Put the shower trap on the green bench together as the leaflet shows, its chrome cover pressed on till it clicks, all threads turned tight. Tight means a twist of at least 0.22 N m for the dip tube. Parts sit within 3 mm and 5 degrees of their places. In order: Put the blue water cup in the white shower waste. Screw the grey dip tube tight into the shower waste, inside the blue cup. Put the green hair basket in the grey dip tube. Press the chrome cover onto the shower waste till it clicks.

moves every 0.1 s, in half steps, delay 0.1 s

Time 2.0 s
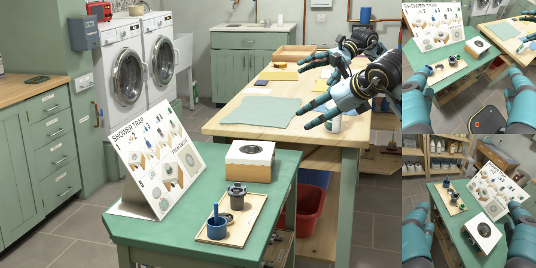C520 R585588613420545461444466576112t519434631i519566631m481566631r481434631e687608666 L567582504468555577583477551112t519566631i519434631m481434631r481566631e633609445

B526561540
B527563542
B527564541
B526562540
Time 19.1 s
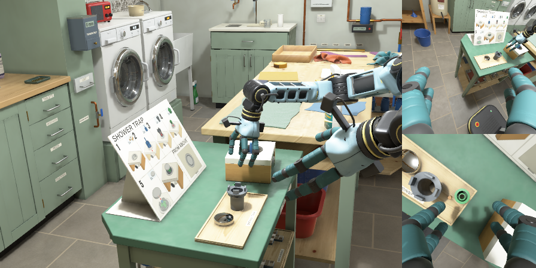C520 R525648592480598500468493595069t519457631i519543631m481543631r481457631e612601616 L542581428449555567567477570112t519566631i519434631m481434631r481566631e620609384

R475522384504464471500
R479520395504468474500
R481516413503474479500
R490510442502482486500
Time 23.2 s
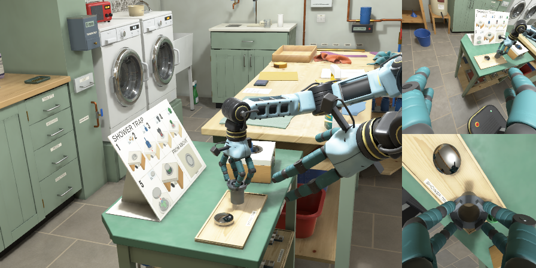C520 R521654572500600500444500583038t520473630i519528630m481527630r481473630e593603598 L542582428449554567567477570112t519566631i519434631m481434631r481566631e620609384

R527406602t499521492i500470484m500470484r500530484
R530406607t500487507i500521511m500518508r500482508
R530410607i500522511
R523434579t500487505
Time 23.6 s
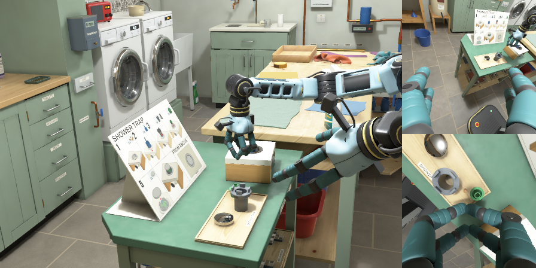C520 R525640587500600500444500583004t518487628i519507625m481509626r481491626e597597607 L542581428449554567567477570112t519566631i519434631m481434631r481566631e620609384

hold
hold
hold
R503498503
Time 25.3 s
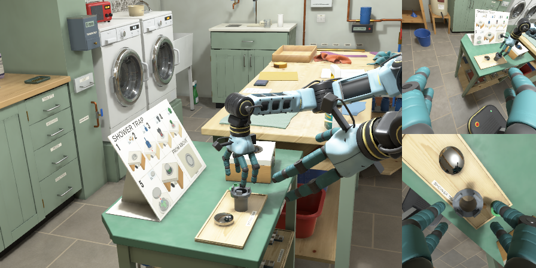C520 R523652568500600500452500588069t518457631i519543631m481543631r481457631e593602600 L542582428449554567567477570112t519566631i519434631m481434631r481566631e620609384

hold
hold
hold
R501516501t500505500i500496500m500495500r500505500
R503532503
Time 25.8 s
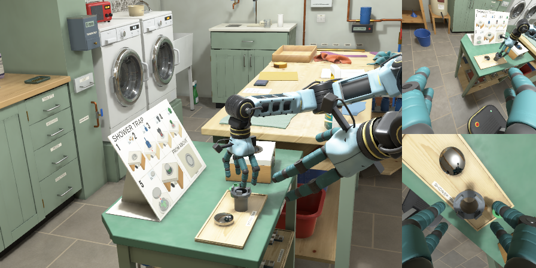C520 R523653568500600500452500588069t518457631i519543631m481543631r481457631e593602600 L542581428449554567567477570112t519566631i519434631m481434631r481566631e620609384

R504544501500498500500i500496500
R504544501t500507499i500490499m500490499r500510499
R503532500t500501500i500499500m500499500r500501500
Ri500500499
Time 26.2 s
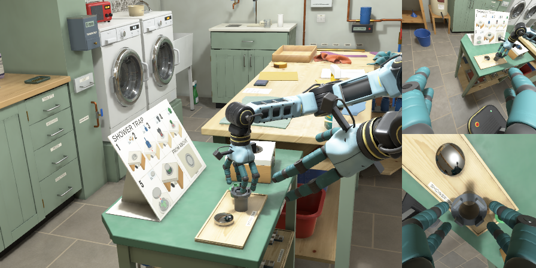C520 R524659568500600500452500587055t518465631i519536631m481535631r481465631e594604599 L542581428449554567567477570112t519566631i519434631m481434631r481566631e620609384

Ri500503500
Ri500501500
Rt500499500
hold
Rt500506500i500494500m500494500r500506500
R501500501t500512500i500488500m500488500r500512500
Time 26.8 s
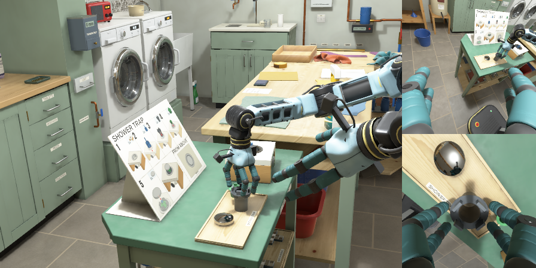C520 R524661568500600500451500587059t518463631i519537631m481537631r481463631e594605599 L542581428449554567567477570112t519566631i519434631m481434631r481566631e620609384

Rt500512500i500488500m500488500r500512500
R501502501t500502499i500496499m500496499r500504499
Rt500510497i500483495m500483495r500516495
Rt500520493i500468488m500468488r500531488
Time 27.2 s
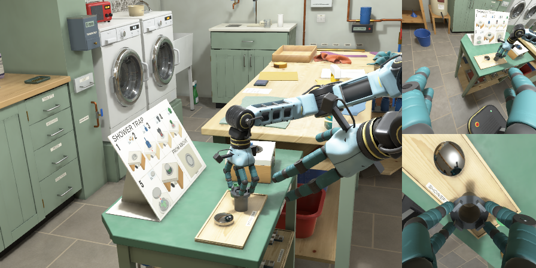C520 R524661568500600500451500587044t518470631i519531631m481531632r481470632e594605599 L542581428449554567567477570112t519566631i519434631m481434631r481566631e620609384

R503500503500498500500t500526491i500461483m500461483r500538483
Ri500463484
Rm500464484r500536484
R503498500
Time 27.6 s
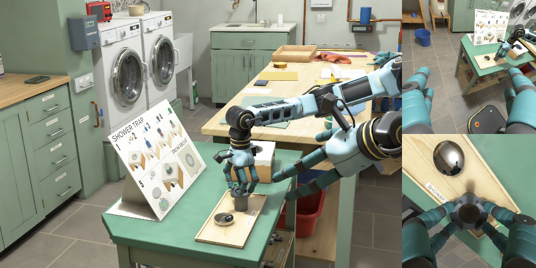C520 R524661568500600500451500587039t519472630i519528630m481528631r481472630e594605599 L542581428449554567567477570112t519566631i519434631m481434631r481566631e620609384

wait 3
R503498500
hold
hold
R503474503
R505450510
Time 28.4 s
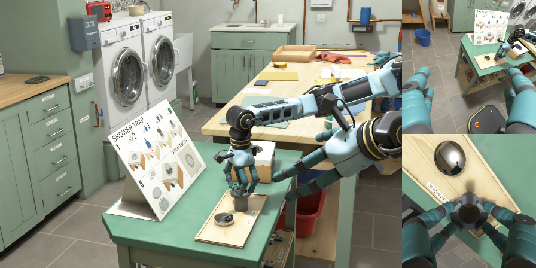C520 R524661568500600500451500587039t519473630i519528630m481528631r481473630e594605599 L542581428449554567567477570112t519566631i519434631m481434631r481566631e620609384

R509426535
R516414566500498500500
R521408591e527466548
R524406605e531466549
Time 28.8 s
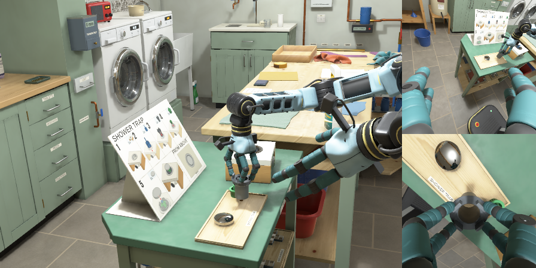C520 R525650573500600500450500587039t519473630i519528630m481528631r481473630e595601602 L542582428449554567567477570112t519566631i519434631m481434631r481566631e620609384

R524406611500496500500
R525408613
R526414618501496499500
R528426625501496499500
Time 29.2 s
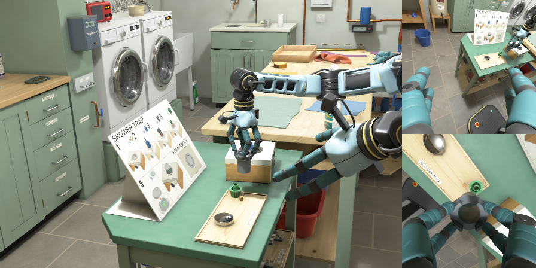C520 R528636590499600500449500586039t519473630i519528630m481528631r481473630e600596610 L542581428449554567567477570112t519566631i519434631m481434631r481566631e620609384

R530446631
R532464638500496500500
R532480641500496500500
R533490643500496500500
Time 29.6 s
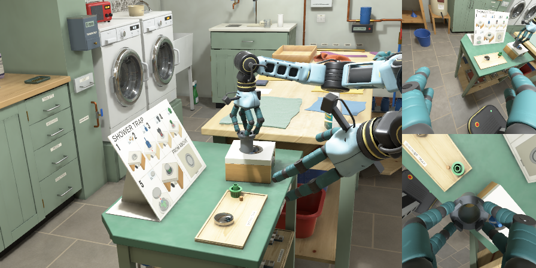C520 R532628610500600500447500585039t519473630i519528630m481528631r481473630e606590617 L542581428449554567567477570112t519566631i519434631m481434631r481566631e620609384

R532498638501496499500
R530502631503496500500
R526510609
R520518582
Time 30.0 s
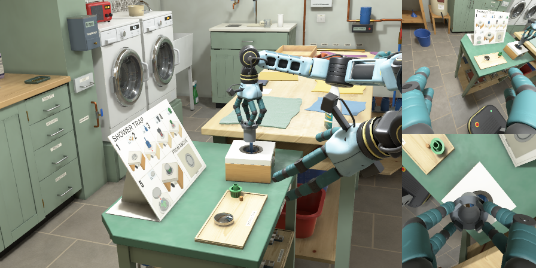C520 R537628631500600499445501584039t519473630i519528630m481528631r481473630e611587620 L542581428449554567567477570112t519566631i519434631m481434631r481566631e620609384

R513518549
hold
hold
R504500501
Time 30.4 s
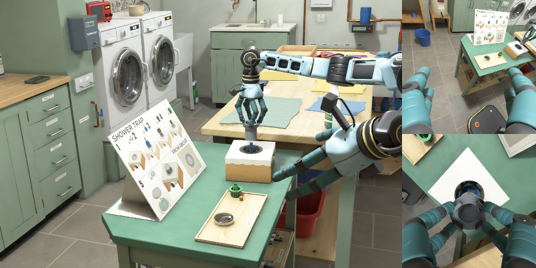C520 R538630640500600500445500583039t519473630i519528630m481528631r481473630e612586621 L542581428449554567567477570112t519566631i519434631m481434631r481566631e620609384

Rt499523492i501464484m501464483r501536484
Ri501464484m501464483r501536484
R503502500i501464484m501464483r501536484
R501522499i501464484m501464484r501536484
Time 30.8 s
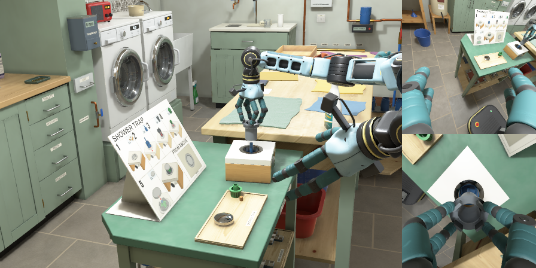C520 R539630640500600500445500583039t519473630i519528630m481528630r481473630e612586621 L542581428449554567567477570112t519566631i519434631m481434631r481566631e620609384

R501548499i501464484m501464484r501536484
R501576499i501464484m501464484r501536484
R503594500i501464484m501464484r501536484
R503596500i501464484m501464484r501536485
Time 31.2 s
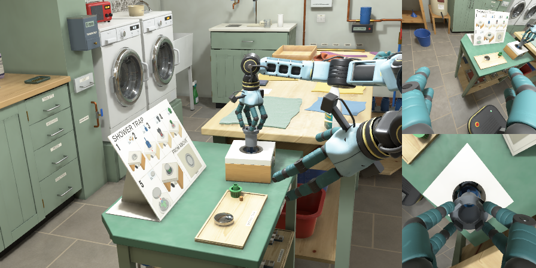C520 R539638640500600500445500583039t519473630i519528630m481528630r481473630e613588621 L542581428449554567567477570112t519566631i519434631m481434631r481566631e620609384

R503588500i501464484m501464484r501536485
R503570500i501464484m501464484r501536485
R501550499i501463484m501464484r502536484
R503528500i502463484m502464484r502536484
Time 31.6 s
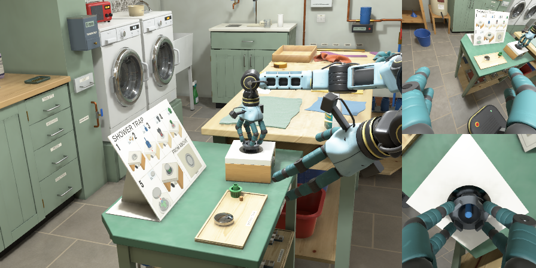C520 R539652640500600500445500583039t519473630i519528630m481528630r481473630e613592619 L542581428449554567567477570112t519566631i519434631m481434631r481566631e620609384

Ri502463484m502464484r502536485
R503504500i502464484m502464484r502536485
Ri502464484m502464484r502536484
Ri502464484m502464484r502536484
Ri502463484m502464484r502536485
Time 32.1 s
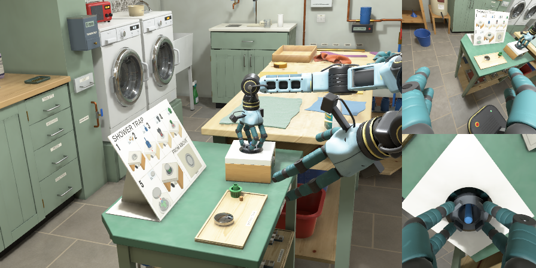C520 R539654640500600500445500583039t519473630i519528630m481528630r481473630e612594619 L542581428449554567567477570112t519566631i519434631m481434631r481566631e620609384

R503500500500504500500i502463484m502464484r502536485
R503500500500524500500i502463484m502464484r502536485
R503500500500550500500i502464483m502464483r502536484
R503500500500584500500i502464483m502464483r502536484
R503500500500612500500i502464484m502464484r502536485
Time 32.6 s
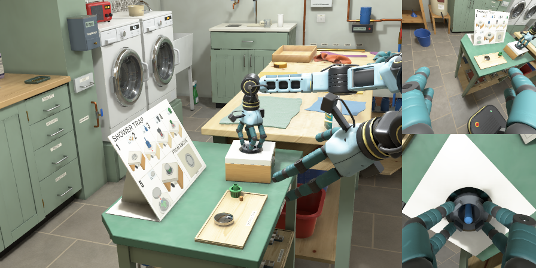C520 R539654640500600500457500591039t519473630i519528630m481527630r481473630e612594619 L542581428449554567567477570112t519566631i519434631m481434631r481566631e620609384

R503500500500628500500i502464484m502464484r502536484
R503500500500636500500i502464484m502464484r502536484
R503500500500640500500i502464484m502464484r502536484
R504500501500642500500t499523493i502464484m502464484r502536484
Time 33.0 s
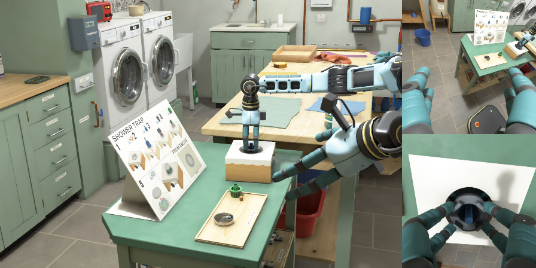C520 R539654640501600500523500597039t519473630i519528630m481527630r481473630e612594619 L542581428449554567567477570112t519566631i519434631m481434631r481566631e620609384

R504500501500642500500i502464484m502464484r502536484
R504500501500642500500i502464484m502464484r502536484e500514494
R504500501500640500500i502464484m502464484r502536484
R504500501500640500500i502464484m502464484r502536484
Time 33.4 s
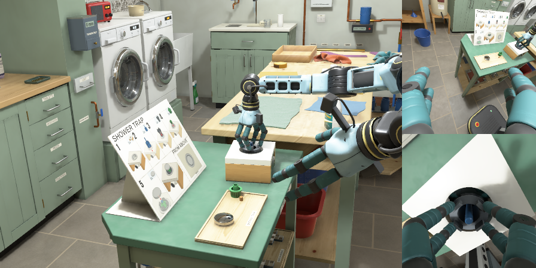C520 R539654640501600500584500555039t519472630i519528630m481527630r481472630e612595618 L542582428449554567567477570112t519566631i519434631m481434631r481566631e620609384

R504500501500640500500i502464484m502464484r502536484
R504500501500642500500i502464484m502464484r502536484
R504500501500642500500i502464484m502464484r502536484
R506500500500642500500i502464484m502464484r502536484
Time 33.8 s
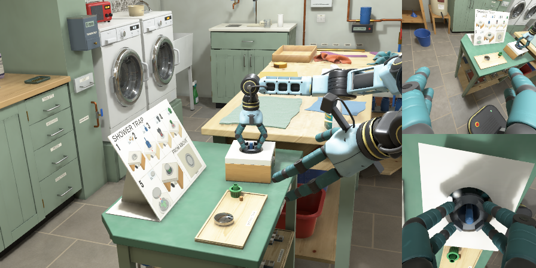C520 R539654640500600500599500483039t519472630i519528630m481527630r481472630e612597618 L542581428449554567567477570112t519566631i519434631m481434631r481566631e620609384

R506500500500640500500i502464484m502464484r502536484
R506500500500640500500i502464484m502464484r502536484
R506500500500640500500i502464484m502464484r502536484
R506500500500642500500i502464484m502464484r502536484
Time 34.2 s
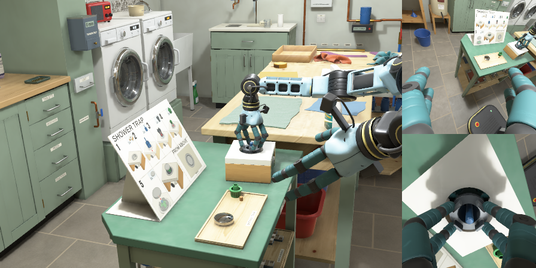C520 R539654640500600500560500420039t519472630i519528630m481527630r481472630e612598617 L542582428449554567567477570112t519566631i519434631m481434631r481566631e620609384

R506500500499642501500i502464484m502464484r502536484
R506500500499642501500i502464484m502464484r502536484e495518490
R504500498500642500500i502464484m502464484r503536484
R504500498499640499500i503464484m503464484r503536484
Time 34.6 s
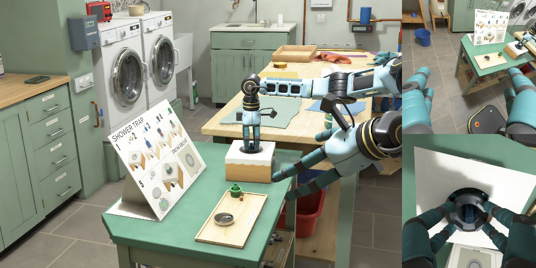C520 R539655640499600500489500401039t519473630i519528630m481528630r481473630e612600617 L542581428449554567567477570112t519566631i519434631m481434631r481566631e620609384

R504500498500640500500i503464484m503464484r503536484
R504500498499638501500i503464483m503464483r503536484
R504500498500624500500i503464483m503464483r503536484
R504500498499602501500i503464483m503464483r503536484
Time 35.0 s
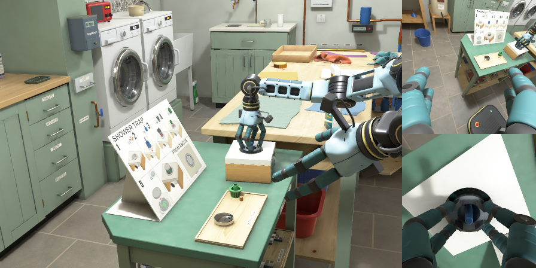C520 R539655640500600500424500435039t519473630i519528630m481528630r481473630e612602615 L542581428449554567567477570112t519566631i519434631m481434631r481566631e620609384

R504500498500568500500i503464483m503464483r503536484
Ri503463483m503464483r503536484
Ri503463483m503464483r503536484
Ri503464483m503464483r503536484
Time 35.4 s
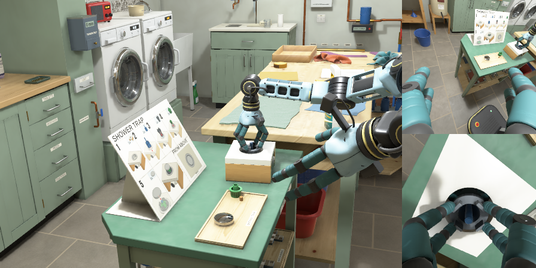C520 R539655640500600500406500467039t519473630i519528630m481528630r481473630e611603615 L542581428449554567567477570112t519566631i519434631m481434631r481566631e620609384

Ri503463483m503464483r503536484
Ri503463483m503464483r503536484
Rt499517495i502471489m502471489r502528490
Rt500506499i501490498m501490498r501510498
Rt500499500i500501500m500501500r500499500
Rt500497500i500503500m500503500r500497500
Rt500495500i500504500m500504500r500495500
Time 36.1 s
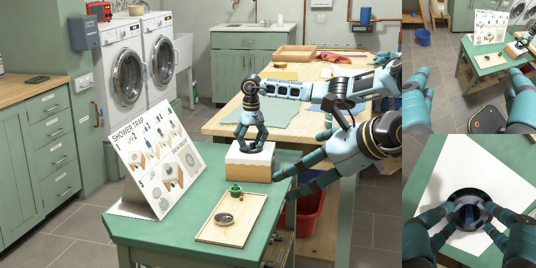C520 R539655640500600500405500468043t519471630i519531630m481530631r481471631e611603615 L542581428449554567567477570112t519566631i519434631m481434631r481566631e620609384

Rt500493501i500505500m500506500r500492500
R501500499i500506500m500506500r500492500
R501500499500500500500i500504501r500496501
R501498499500496500500t499499500i500501500m500501500
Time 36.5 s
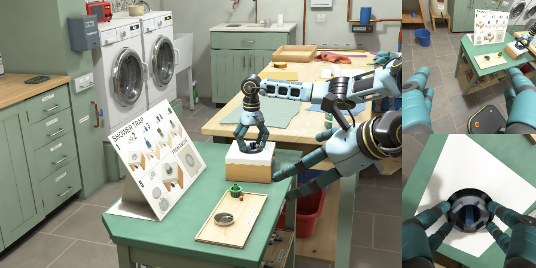C520 R539655640500600500405500468055t519465631i519536630m481536631r481464631e612603615 L542581428449554567567477570112t519566631i519434631m481434631r481566631e620609384

R501498499500476500500
R503498500500448500500i500499500
R503498500500414500500
R503498500500386500500
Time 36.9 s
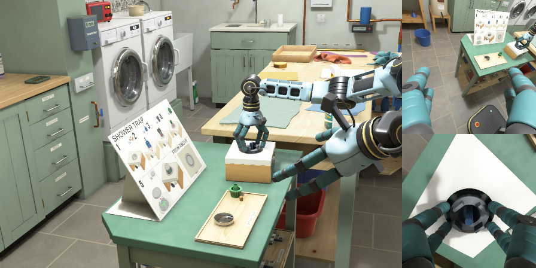C520 R539655640500600500411500454056t518464631i519536631m481537631r481464631e611603615 L542581428449554567567477570112t519566631i519434631m481434631r481566631e620609384

R503498500500368500500
R503498500500360500500
R503498500500356500500
R501498501500356500500
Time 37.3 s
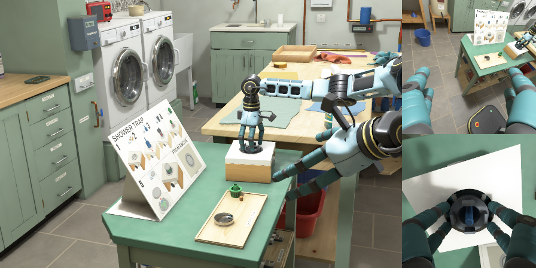C520 R539655640500600500461500408056t518464631i519536631m481537631r481464631e612601616 L542581428449554567567477570112t519566631i519434631m481434631r481566631e620609384

R503498500500356500500
R503498500500356500500
R503498500500356500500
R503498500500356500500
